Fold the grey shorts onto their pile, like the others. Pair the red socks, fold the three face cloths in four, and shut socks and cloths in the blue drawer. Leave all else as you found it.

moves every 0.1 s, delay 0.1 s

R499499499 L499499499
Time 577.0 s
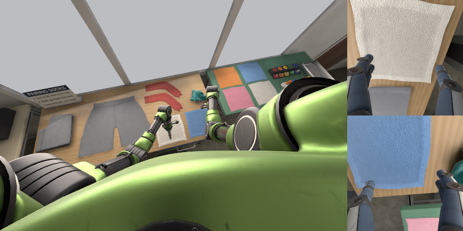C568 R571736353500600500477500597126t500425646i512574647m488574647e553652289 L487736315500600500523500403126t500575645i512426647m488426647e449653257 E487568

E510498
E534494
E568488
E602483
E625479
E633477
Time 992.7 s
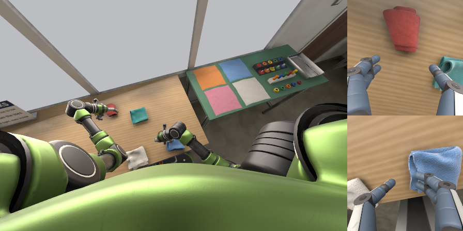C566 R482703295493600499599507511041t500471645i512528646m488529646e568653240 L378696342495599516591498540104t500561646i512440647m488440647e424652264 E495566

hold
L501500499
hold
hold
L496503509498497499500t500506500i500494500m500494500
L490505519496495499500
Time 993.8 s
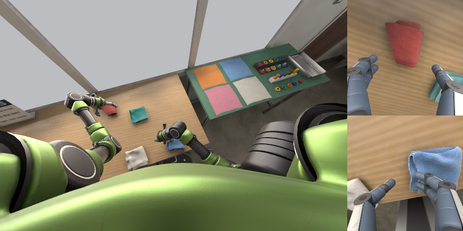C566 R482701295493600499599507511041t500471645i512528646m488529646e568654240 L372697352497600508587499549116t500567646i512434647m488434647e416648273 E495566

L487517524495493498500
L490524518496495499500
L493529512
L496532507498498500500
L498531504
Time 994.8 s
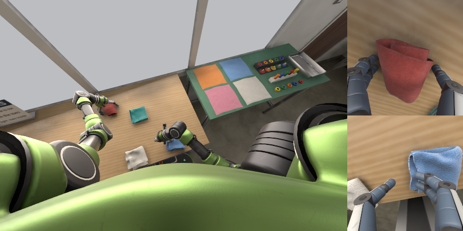C566 R482701294493600499599507511041t500471645i512528646m488529646e568654240 L367713362500600500582500557116t500567646i512434647m488434647e407639287 E495566

Lt500497500i500504500m500504500
L502499497t500489500i500512500m500512500
L503499496t500489500i500512500m500512500
L504499494t500490500i500512500m500512500
L503499494t500490500i500512500m500512500
Lt500490500i500512500m500512500
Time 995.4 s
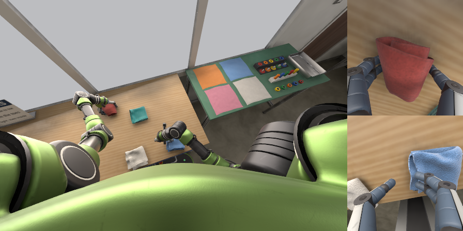C566 R482701294493600499599507511041t500471645i512528646m488529646e568654240 L367714360500600500582500557086t500553646i512450647m488450647e408640285 E495566

Lt500490500i500512500m500512500
L501499499t500490499i500512500m500512500
L501500499t500489500i500510500m500510500
Lt500489500i500505500m500505500
L501500499t500495500i500504500m500504500
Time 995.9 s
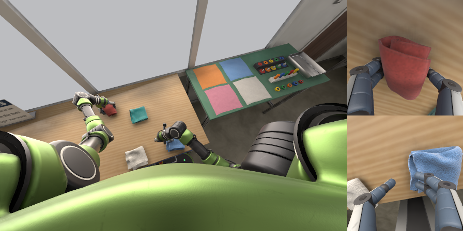C566 R482701294493600499599507511041t500471645i512528646m488529646e568654240 L367714360500600500582500557057t500539646i512465647m488465647e408640285 E495566

L501501499t500499500i500501500m500501500
L501500499t500496499i500504499m500504499
Lt500493499i500506499m500506499
Lt500490498i500508499m500508499
Lt500491498i500507499m500507499
Li500505500
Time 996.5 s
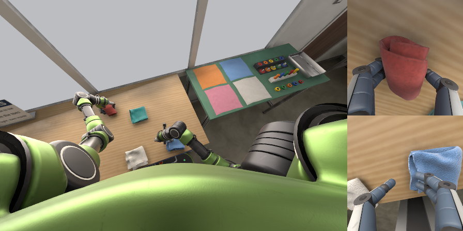C566 R482701294493600499599507511041t500471645i512528646m488529646e568654240 L367714360500600500582500557040t500529644i512472646m488472646e408640285 E495566

Lt500498500m500503500
Lt500500501
L501500499t500501501i500501500
Lm500500501
hold
Lt500501501
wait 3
Lt500499500m500501500
L501500500t500496499i500504500m500503499
Lt500493498i500506499m500505499
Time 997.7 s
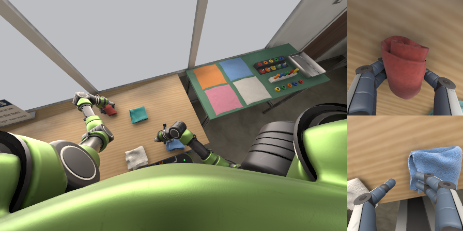C566 R482701295493600499599507511041t500471645i512528646m488529646e568654240 L367714360500600500582500557035t500528645i512475646m488475646e408640285 E495566

Lm500505499
L501499499t500494499i500505499m500505499
hold
Lt500496500i500504500m500504500
Li500504500m500504500
Lt500496500
Lt500496499i500504499m500505499
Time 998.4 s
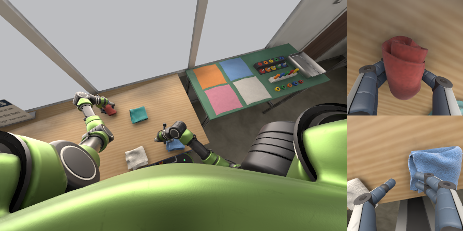C566 R482701294493600499599507511041t500471645i512528646m488529646e568654240 L367714360500600500582500557021t500519644i512482646m488482646e408640285 E495566

Lt500496499i500505499
L501500499t500496499
Lm500504499
Lt500496499
L501499499
Lt500496499
hold
Li500504499
hold
Lm500504499
hold
Lt500496499
hold
L501498499
L501496499
L501493499
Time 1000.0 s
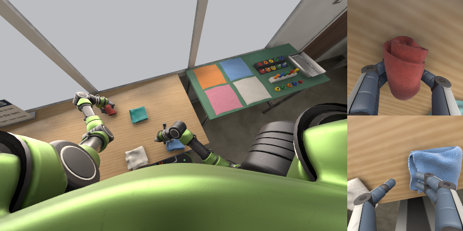C566 R482701294493600499599507511041t500471645i512528646m488529646e568654240 L368714360500600500582500557017t500518644i512484645m488484645e408640285 E495566

L501491500
L501488499
L503482496502500501500
L506476492503501501500t500496499
L508471489504502501500
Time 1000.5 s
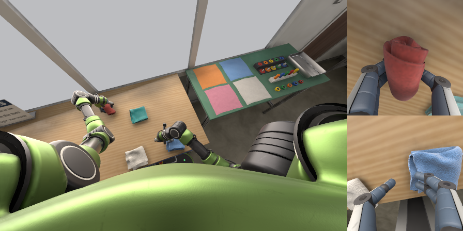C566 R482701294493600499599507511041t500471645i512528646m488529646e568654240 L368708359499600501582500557016t500518644i512484645m488484645e410642283 E495566

L508472490504503501500
L505480492
L503490496
hold
hold
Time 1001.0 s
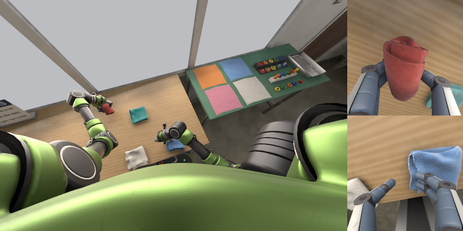C566 R482701295493600499599507511041t500471645i512528646m488529646e568654240 L370701357498600505584499555016t500518644i512484645m488484645e412645279 E495566

hold
hold
hold
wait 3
B499500499
B497501499
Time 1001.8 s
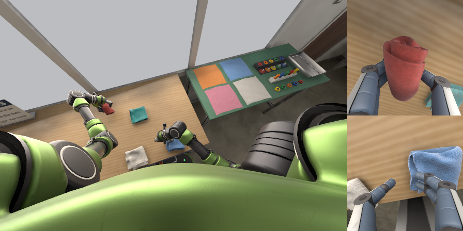C566 R482701294493600499599507511041t500471645i512528646m488529646e568654240 L370701357498600505584499555016t500518644i512484645m488484645e412645279 E495566

B496501498
B495501498
B494501497
B493502496
B492502495
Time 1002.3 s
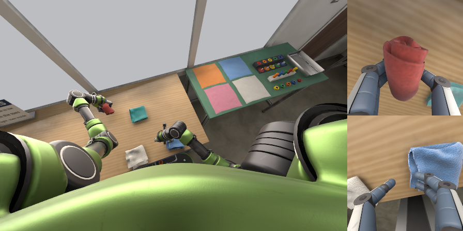C566 R482701294493600499599507511041t500471645i512528646m488529646e568654241 L370701357498600505584499555016t500518644i512484645m488484645e412645279 E495566

B492502495
B491502495
B490503495
B489503495
B489503495
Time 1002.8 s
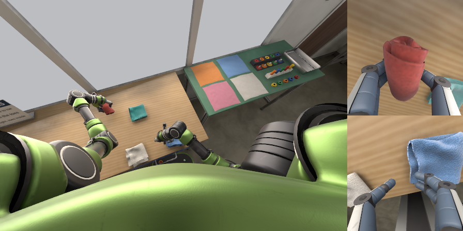C566 R482701294493600499599507511041t500471645i512528646m488529646e568654240 L370701357498600505584499555016t500518644i512484645m488484645e412645279 E495566

B489502494
B489502494
B490503494
B490503494
B490503494
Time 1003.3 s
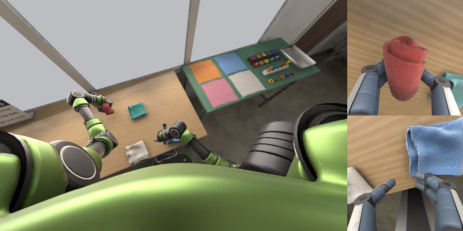C566 R481701295493600499599507511041t500471645i512528646m488529646e568654241 L370701357498600505584499555016t500518644i512484645m488484645e412645279 E495566

B490502495
B491502495
B491502496
B492502496
B493502497
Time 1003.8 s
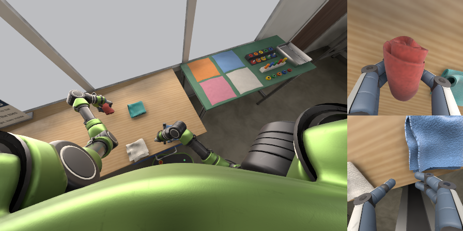C566 R482701295493600499599507511041t500471645i512528646m488529646e568654241 L370701357498600505584499555016t500518644i512484645m488485645e412645279 E495566

B495501497
B496501497
B497501498
B497501499
hold
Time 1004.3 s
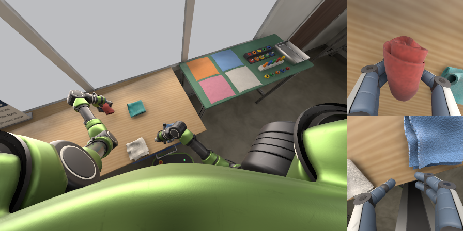C566 R482701295493600499599507511041t500471645i512528646m488529646e568654240 L370701357498600505584499555016t500518644i512484645m488485645e412645279 E495566

hold
B499500499
B497500498
B496501497
B495502497
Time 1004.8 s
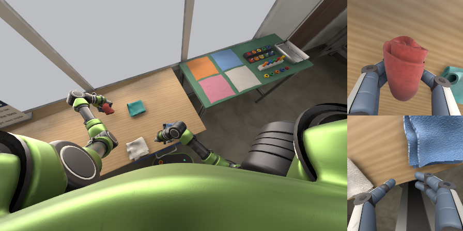C566 R482701294493600499599507511041t500471645i512528646m488529646e568654240 L370701357498600505584499555016t500518644i512484645m488485645e412645279 E495566

B494502497
B493502497
B492502496
B491502495
B490502495
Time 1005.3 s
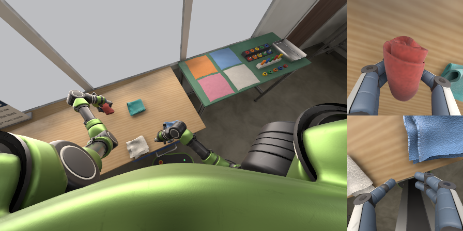C566 R482701294493600499599507511041t500471645i512528646m488529646e568654241 L370701357498600505584499555016t500518644i512484645m488485645e412645279 E495566

B490502495
B490502494
B489503494
B489503494
B489503494
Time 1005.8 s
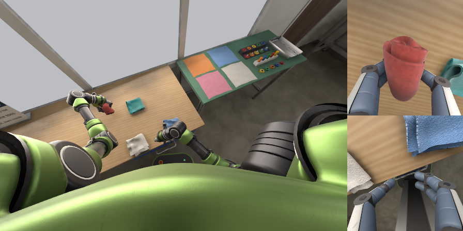C566 R481701294493600499599507511041t500471645i512528646m488529646e568654241 L370701357498600505584499555016t500518644i512484645m488485645e412645279 E495566

B490502494
B490503495
B490502495
B490502495
B491502495
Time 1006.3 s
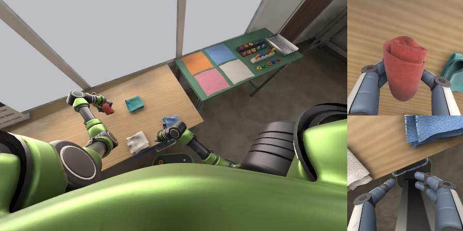C566 R482701294493600499599507511041t500471645i512528646m488529646e568654241 L370701357498600505584499555016t500518644i512484645m488485645e412645279 E495566

R501499499 B492502496
B493502496
B494502497
B495502497
hold
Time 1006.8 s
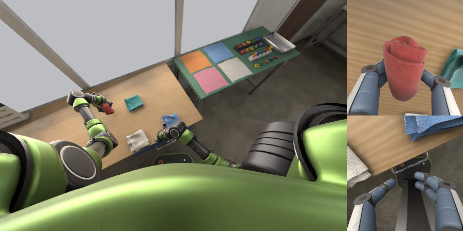C566 R482701295493600499599507511041t500471645i512528646m488529646e568654241 L370701357498600505584499555016t500518644i512484645m488485645e412645279 E495566

B498500499
hold
hold
B498500499
B497501498
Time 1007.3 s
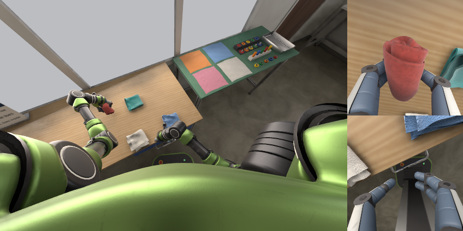C566 R481701294493600499599507511041t500471645i512528646m488529646e568654240 L370701357498600505584499555016t500518644i512484645m488485645e412645279 E495566

B495501497
B495502497
B493502497
B492502496
B491502495
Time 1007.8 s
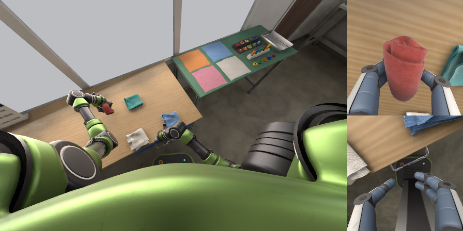C566 R482701294493600499599507511041t500471645i512528646m488529646e568654240 L370701357498600505584499555016t500518644i512484645m488485645e413645279 E495566

B491502495
B490503495
B489503494
B489503494
B489502494
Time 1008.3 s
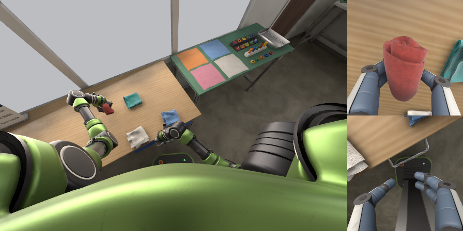C566 R482701294493600499599507511041t500471645i512528646m488529646e568654241 L370701357498600505584499555016t500518644i512484645m488485645e412645279 E495566

B490502495
B490502495
B491502495
B491502495
B492502495
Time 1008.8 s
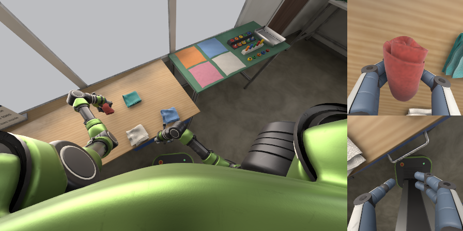C566 R482701295493600499599507511041t500471645i512528646m488529646e568654240 L370701357498600505584499555016t500518644i512484645m488485645e412645279 E495566

B493502496
B494502497
B495501498
B497501498
hold
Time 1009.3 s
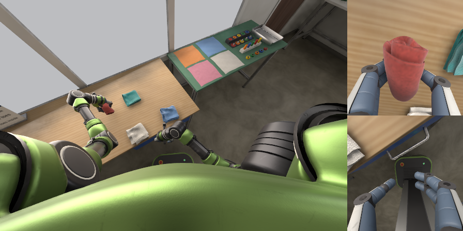C566 R482701295493600499599507511041t500471645i512528646m488529646e568654241 L370701357499600505584499555016t500518644i512484645m488485645e412645279 E495566

hold
hold
hold
hold
R502501498503493499500t500504500i500496500m500496500 L504498495
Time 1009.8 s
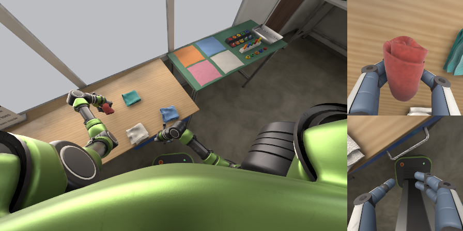C566 R482701294493600499599507511041t500471645i512528646m488529646e568654240 L370701357498600505584499555016t500518644i512484645m488485645e412645279 E495566

R503504499506487498500 L507497491
R503506499508481496500t500504500i500496500m500496500 L509497488501501501500
R504506499508480496500t500504500i500496500m500496500 L510497487
R504506499508479496500t500501500i500499500m500499500 L510497487501502501500
R504506499508479496500t500506499i500496499m500496499 L510497487
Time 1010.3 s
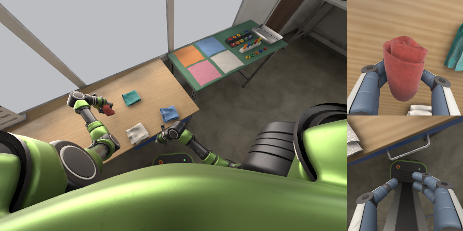C566 R483703295497600507594501534030t500476645i512523646m488523646e567654241 L373701353498600506584499554016t500518644i512484645m488485645e416648275 E495566

R504506499509479496500t500501500i500499500m500499500 L509497487
R504506499509479496500t500507498i500494499m500494499 L509497487501501501500
R504506499509479496500t500501500i500500501m500500501 L509497486
R504507499508479496500t500506498i500496499m500496499 L510497486501501501500
R504507499508479496500t500497502i500502501m500501501 L510497487
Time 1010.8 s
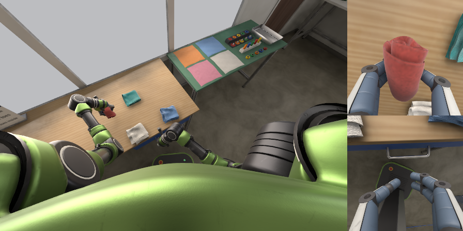C566 R484705295499598519580490559021t500482644i512520646m488520646e567654243 L376700348497600507585499553016t500518644i512484645m488485645e420650270 E495566

R504507499508479496500 L510497487501501500500
R504506499509479496500 L510497487
R504506499509479496500 L510497487501502501500
R505506499509479495500t500499500 L510497487
R505506499509479495500 L509497487
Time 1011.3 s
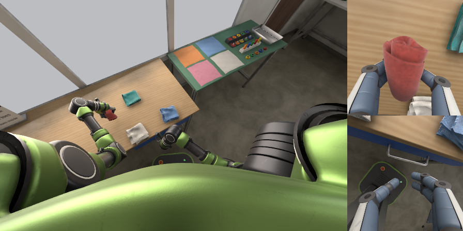C566 R485708295497596529561479576025t500479646i512521647m488521647e568654243 L379699344496600508586499552016t500518644i512484645m488485645e423652266 E495566

R505507499508479496500 L509497487
R504507499508480496500 L509497487501501501500
R504507499508480496500 L509497487
R504506499509479496500 L510497487
R505506499509479496500 L509497487501501501500
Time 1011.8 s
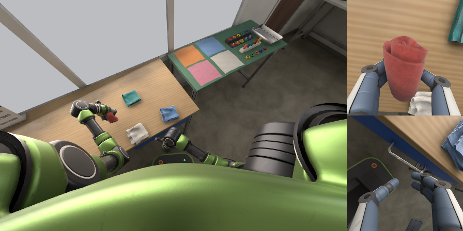C566 R487711295493591540532465588026t500478646i512521647m488521647e570654243 L383698338495599509586500550016t500518644i512484645m488485645e428654261 E495566

R505506499509479496500 L510497486
R504507500509479496500 L509497487501502501500
R504509501509479496500 L510497487
R502513504508479496500 L509497487
R500517508508479495500 L509497487
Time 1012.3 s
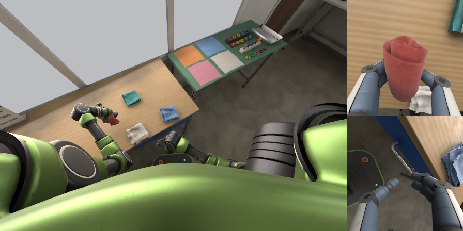C566 R488714296485587547506454588026t500478646i512521647m488521647e572653243 L386697334494599510587500549016t500518644i512484645m488485645e431655257 E495566

R497520511508480496500 L509498486501501500500
R496521513509480496500 L509497487501501501500
R496522513509479496500 L510498486
R496522513509479496500 L510497487501501501500
R496523513509479496500 L510498487
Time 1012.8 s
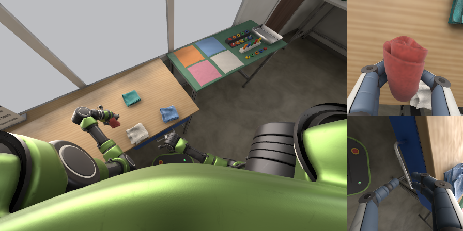C566 R486723302475582551475443579026t500478646i512521647m488521647e570654244 L390697328494599511588500548016t500518644i512484645m488485645e436656251 E495566

R497522513508480496500 L509497488501502501500
R498516509506486497500 L506498491
hold
L501499497500500500500
hold
